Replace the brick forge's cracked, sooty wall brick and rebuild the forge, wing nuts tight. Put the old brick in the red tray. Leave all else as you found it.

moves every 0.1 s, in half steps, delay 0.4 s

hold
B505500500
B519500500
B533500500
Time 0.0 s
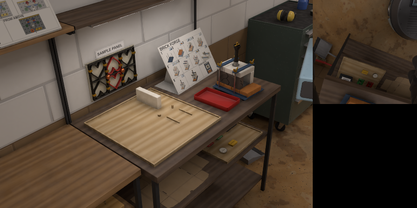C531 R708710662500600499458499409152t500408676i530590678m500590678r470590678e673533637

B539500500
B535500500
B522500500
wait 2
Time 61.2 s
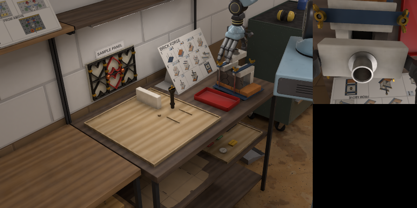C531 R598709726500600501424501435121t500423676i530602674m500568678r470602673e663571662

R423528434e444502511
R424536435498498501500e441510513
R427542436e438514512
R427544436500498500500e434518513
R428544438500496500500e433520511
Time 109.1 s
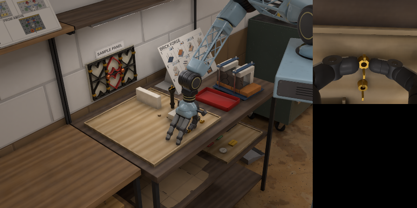C531 R522763616495600495431493428014t500479658i530603671m500516661r470609669e595613664

Rt500491500i500509495r500509493
Rt500493500i500513491r500511491
Ri500513490r500509492
Ri500511491r500509492
R500494500r500509492
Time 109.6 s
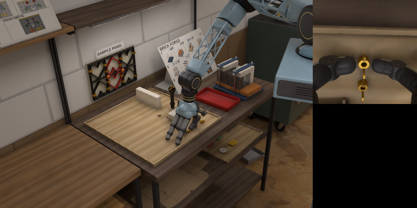C531 R522763616495600495430493428025t500474658i530609669m500522660r470612667e595613664

R500480500t500499501r500507494
R500464500t500502500r500503497
R500452500t500505500r500504497e510466506
R501454497r500502498
R500464500
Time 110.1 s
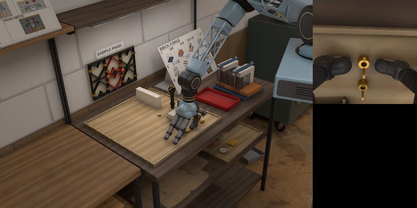C531 R522762616496600496430494428033t500468658i530624658m500525660r470621660e594612664

R500478500
R500490500
hold
hold
hold
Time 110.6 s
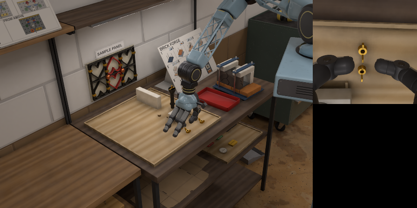C531 R522752616496600496430494428029t500473658i530624657m500525660r470623658e596603665

Rt500498503i500499501m500503503r500501499
Rt500484514i500491507m500516513r500494505
Rt500464521i500480514m500540520r500481513
Rt500444516i500471518m500551516r500478514
Rt500451508i500474515m500545507r500476513
Rt500467499i500483508r500487505
Rt500482496m500513498
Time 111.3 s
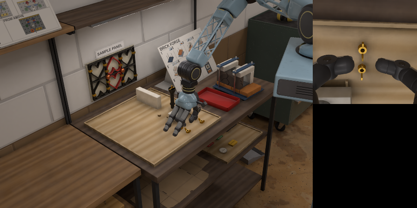C531 R522751616496600496430494428035t500470662i530623659m500529664r470621660e596602665

Rm500508498
Rr500501498
R502492503t500502499i500496500m500498499r500497499
R506476506500504500500t500506500i500493500m500493500r500493500
R518468520500510500500t500509500i500490500m500489500r500491500e532474507
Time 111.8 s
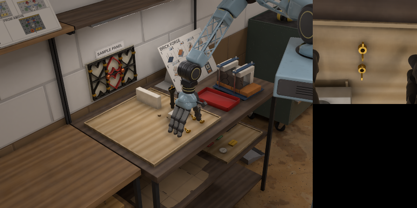C531 R522751616496600496430494428151t500411677i530591678m500585680r470589680e596602665

R537468541499520498500t500510500i500490500m500489500r500490500e555472512
R553470560499528498500t500510500i500490500m500489500r500489500e576468516
R560474569499534498500t500509500i500489500m500490500r500489500e585468516
R564478572499536498500t500507500i500489500m500490500r500489500e585470511
R565478573499536498500t500506500i500489500m500489500r500489500e582470506
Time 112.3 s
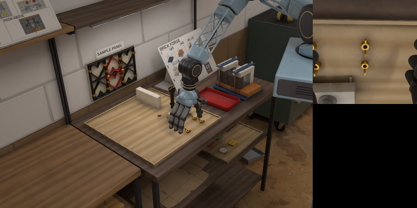C531 R524747618496600497428495431145t500414676i530583678m500582679r470584678e599599665

R566478575499536498500t500506499i500489500m500489499r500489500e580470503
R564478576501536497500t500507499i500488500m500489500r500488500e576472500
R563478574501536497500t500508499i500488500m500489500r500488500e577474497
R563478574499534498500t500509500i500488500m500489500r500488500e575474494
R566478575500534500500t500510500i500495500m500495500r500495500e568474491
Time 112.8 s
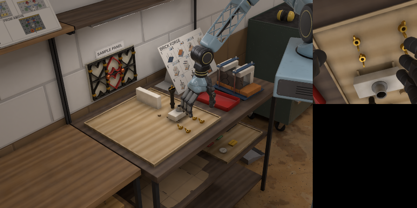C531 R540740637496600497410495457117t500426677i530567678m500566679r470567678e621590669

R565478573501536497500t500511500i500495500m500495500r500495500e566476490
R565478573501536497500t500511500e565478488
R563478574501536497500t500510500e559478487
R566478575501536497500t500504500i500496500m500496500r500496500e557480486
R565478573499536498500t500500499i500499500m500499500r500499500e554482485
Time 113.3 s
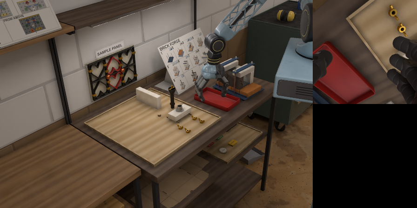C531 R558734658496600498401496489091t500436676i530551678m500550678r470551678e642583668

R563478574500536500500t500502500e551484485
R563478574502536499500t500507500i500498500m500498500r500497500e547488485
R565478573501536497500t500515499i500493499m500494499r500493499e547490485
R566476575501536497500t500502500i500501500m500501500r500501500e540492486
R566476575501536497500e536492486
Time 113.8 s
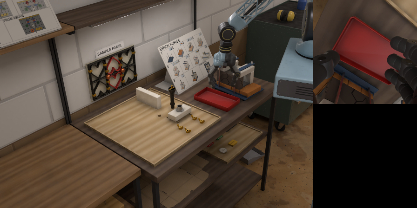C531 R575727678498600499403498524077t500447676i530547678m500547678r470547678e659577664

R563478574499536498500e530492488
R560480569499532498500e526498490
R555484563502530499500t500498500e523500492
R542492550502524499500e516504496
R531502533501516497500e507510500
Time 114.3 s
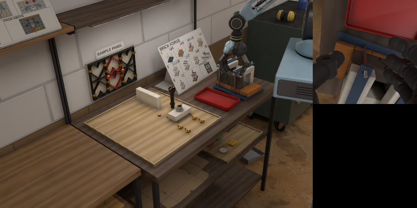C531 R593721699499600500417499556069t500453676i530546678m500546678r470546678e671575660

R515508519502510499500e501508502
hold
R500500500500500500500
hold
hold
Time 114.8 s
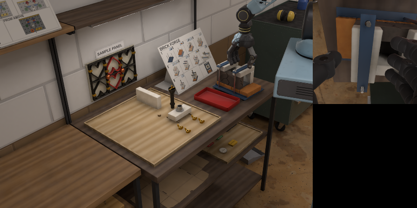C531 R606718714500600499433501575074t500450676i530548678m500547678r470548678e677576658

R500512500
R502526499
R502538499
R502542499e496530509
R502536499e498530508
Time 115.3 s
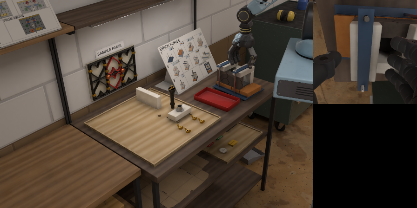C531 R607719715500600500435500576074t500450676i530548678m500547678r470548678e677577659

R502528499
R500514500
R500504500
hold
hold
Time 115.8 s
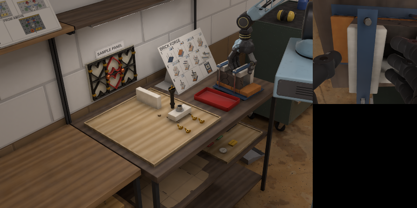C531 R607728715500600499435501576074t500450676i530548678m500547678r470548678e676583661

Rt500502500i500498500m500498500r500498500
Rt500505500i500495500m500495500r500495500
hold
Rt500505500i500495500m500495500r500495500
Rt500505500i500495500m500495500r500495500
Rt500505500i500495500m500495500r500495500
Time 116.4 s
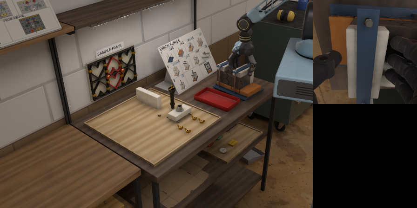C531 R607730715500600500435500576074t500450676i530548678m500547678r470548678e675584661

Rt500505500i500495500m500495500r500495500
Rt500505500i500495500m500495500r500495500
Rt500505500i500495500m500495500r500495500
Rt500505500i500501500m500500499r500500499
Rt500504499i500498499m500497499r500498499
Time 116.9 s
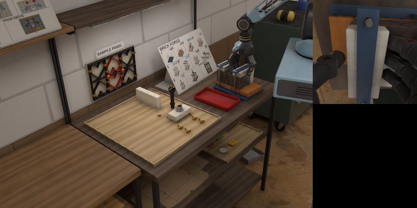C531 R607730715500600500435500576060t500457676i530540678m500540678r470541678e675584661

Rt500514496i500492498m500492498r500492498
Rt500523493i500486497m500486497r500486497
Rt500526492i500484497m500484497r500484497
R499496498t500526492m500484497
R499488498i500485497
R499480498
R500474500
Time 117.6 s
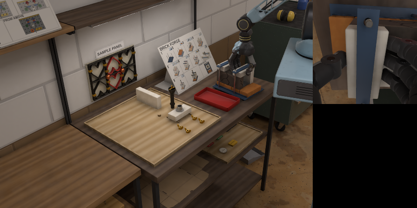C531 R607731715500600500435500576051t500463675i530536678m500536678r470536678e675584661

R500470500
R500456500e508474491
R496440498e511464487
R487422489e503448485
R467418475500498500500e491440484
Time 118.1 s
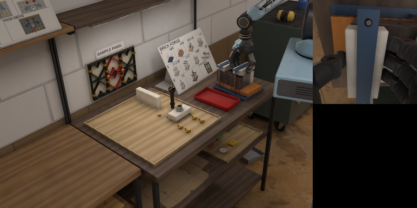C531 R607727715500600500435500576050t500463675i530536678m500536678r470536678e675582660

R440436460e474448492
R422462443e460464502
R411486438499498498500e446476510
R410504436e438490517
R410516436e435500519
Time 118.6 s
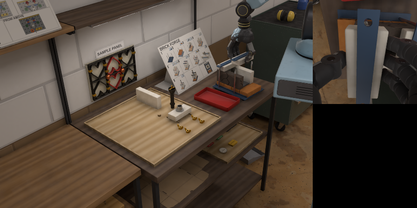C531 R603709711500600500434499575050t500463675i530536678m500536678r470536678e676570657

R410522436498498501500e430506519
R412524435e429508517
R413524437500498500500e429512517
R413524437e427516517
R413526437500498500500e420516513
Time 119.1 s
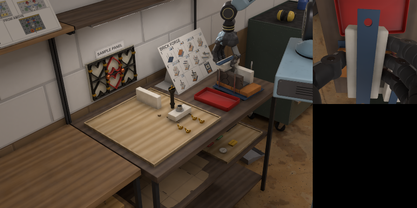C531 R579709694501600500433500574050t500463675i530536678m500536678r470536678e662564659

R413524437e421518511
R411522438501498502500e422520508
R413524437e418522505
R413526437500498500500e414524503
R413524437500498500500e415526500
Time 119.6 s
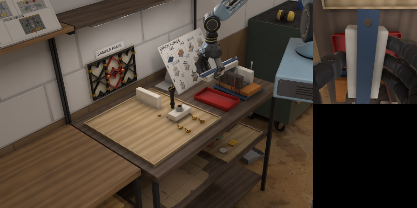C531 R555717677501600500432501573050t500463675i530536678m500536678r470536678e641568664

R413524437e413530497
R413524437501498502500e415528493
R413524437e413532490
R413524437500498500500e413530485
R413524437e413530481
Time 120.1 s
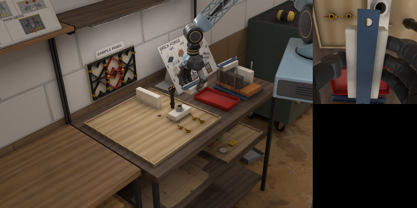C531 R531724660501600500431501572050t500463675i530536678m500536678r470536678e618575665

R413524437501498502500e416534479
R413524437501498502500e416534474
R413524437e420538472
R414524439501498502500
R417530439
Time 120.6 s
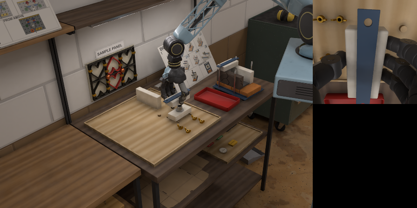C531 R507731642501600500430501571050t500463675i530536678m500536678r470536678e594584662

R422538443501498502500e425546462
R437550455e437558467
R458560471
R480562486
R495558496e488544491
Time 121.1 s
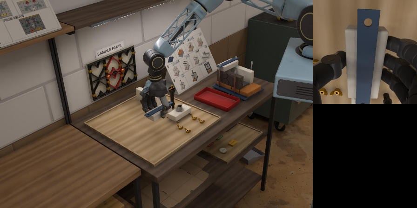C531 R484740626501600500429501570050t500463675i530536678m500536678r470536678e571595653

R503542501
R503526501
R500510500500498500500
hold
hold
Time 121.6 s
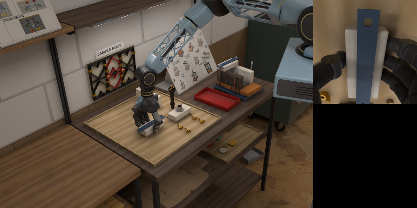C531 R476756620501600500429501570050t500463675i530536678m500536678r470536678e559610646

hold
R501500502t500514497i500492499m500492499r500493499
Rt500499500i500499500m500499500r500499500
Ri500501500m500501500r500501500
hold
R502500499t500500499i500501500m500501500r500501500
Ri500501500m500501500r500501500
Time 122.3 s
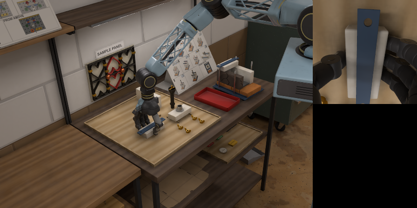C531 R476758620500600500428500569051t500462675i530536678m500536678r470536678e559612646

Rt500496500i500505500m500506500r500505500
Rt500491501i500510500m500510500r500510500
Rt500489501i500510500m500510500r500510500
Rt500492500
Rt500496500i500503500m500503500r500503500
hold
R500490500
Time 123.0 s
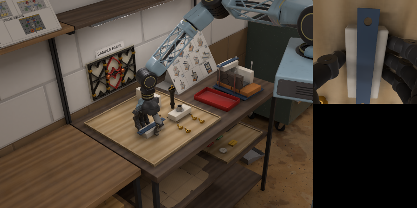C531 R476758620500600500428500569065t500455676i530543678m500544678r470543678e559612646

R500472500
R500450500e509466508
R500432500
R508420507e525444516
R517408518e537432520
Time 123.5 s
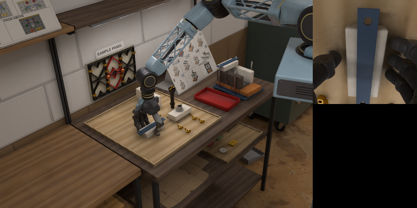C531 R476757620500600500428500569075t500450676i530548678m500548678r470548678e559612646

R534410536500502500500e552428526
R554426554e566436531
R566446566e578454536
R573462576e583464536
R577476578499502498500e581472532
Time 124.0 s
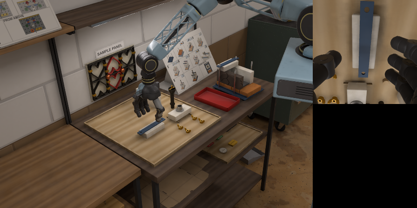C531 R479736623500600500428500570075t500450676i530548678m500548678r470548678e565597649

R578486580e579480529
R578492580499502498500e579486526
R578492580e577488523
R578492580499502498500e578488520
R578494580e576488516
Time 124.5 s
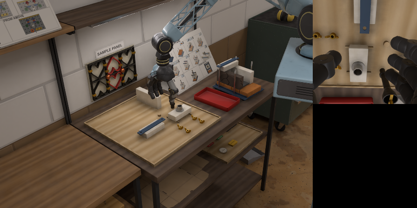C531 R498724642500600500429499571075t500450676i530548678m500548678r470548678e585584658

R578494580500502500500e575492515
R577494578e576494512
R578494580500502500500e572496509
R578494580e568498507
R578492580502502499500e567500505
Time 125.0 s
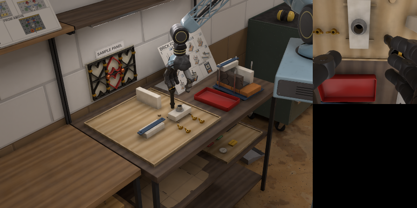C531 R519722664500600500430500571075t500450676i530548678m500548678r470548678e607580665

R578494580502504499500e566502503
R578494580e563502501
R577494578e560506500
R577492578500502500500e557508499
R577492578e556508498
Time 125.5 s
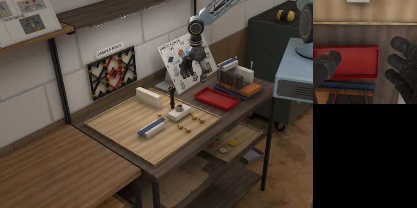C531 R540721686500600500431500573075t500450676i530548678m500548678r470548678e627579667

R578494580e552512498
R578494580502502499500e549514497
R578494580e546516497
R578492580502502499500e539514496
R575494575e533516497
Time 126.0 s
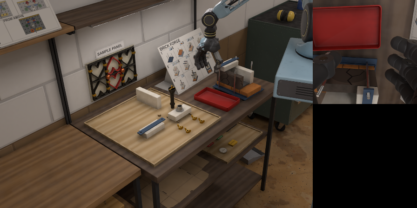C531 R563719710500600499433500574075t500450676i530548678m500548678r470548678e647582667

R567496570500502500500e529520498
R554502554e519522501
R537510536e512518500
R517512518e501512502
R506506506e498504501
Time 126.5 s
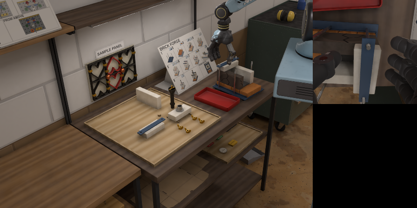C531 R582717729500600500434500575075t500450676i530548678m500548678r470548678e656586666

hold
hold
hold
R498512501
R498526501
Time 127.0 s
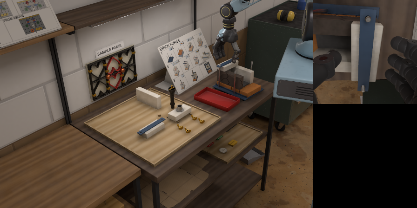C531 R589719736500600499434500575075t500450676i530548678m500548678r470548678e659590667

R500538500500502500500e492530507
R501542502e496532505
R500538500e493526504
R500528500e497518502
R500516500e497512502
